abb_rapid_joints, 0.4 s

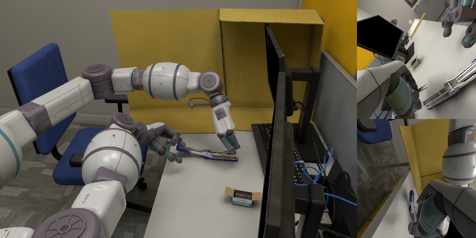R joints 141 -10 -90 96 35 -59 17, 669 487 65, 77 12 -63, -6 99 12, 39, tips 21 18 153, 21 101 154, 9 54 93. L joints -19 107 67 79 134 -60 -90, 856 545 57, 45 3 -89, -22 97 -8, 0, tips 24 -45 133, 27 -69 135, 8 -54 85. Torso joints 110. Camera 866 -420 671, -19 87 -46, 98 22 1
T_ROB_R: MoveAbsJ [141.4,-10.4,-89.7,96.0,35.1,-59.0,17.1], vmax, fine, tool0;
T_ROB_R: g_MoveTo 38.8;
T_ROB_R: Set_thumb [21.3,18.4,153.2];
T_ROB_R: Set_index [21.4,100.8,154.4];
T_ROB_R: Set_middle [8.9,54.4,93.2];
T_ROB_L: MoveAbsJ [-18.9,107.0,66.8,79.4,133.6,-60.0,-89.6], vmax, fine, tool0;
T_ROB_L: g_MoveTo 0.0;
T_ROB_L: Set_thumb [24.2,-44.7,133.1];
T_ROB_L: Set_index [27.3,-69.2,135.1];
T_ROB_L: Set_middle [8.5,-54.1,84.8];
Set_torso [110.1];

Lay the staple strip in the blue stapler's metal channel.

T_ROB_R: g_MoveTo 26.3;
T_ROB_R: Set_thumb [21.8,24.4,152.7];
T_ROB_R: Set_index [21.9,91.0,154.0];
T_ROB_R: Set_middle [8.9,54.4,92.8];
T_ROB_L: MoveAbsJ [-19.7,105.3,67.3,78.8,134.7,-58.8,-94.4], vmax, fine, tool0;
T_ROB_L: Set_thumb [24.5,-47.4,131.8];
T_ROB_L: Set_index [27.8,-67.1,134.0];
T_ROB_L: Set_middle [8.4,-54.6,84.5];
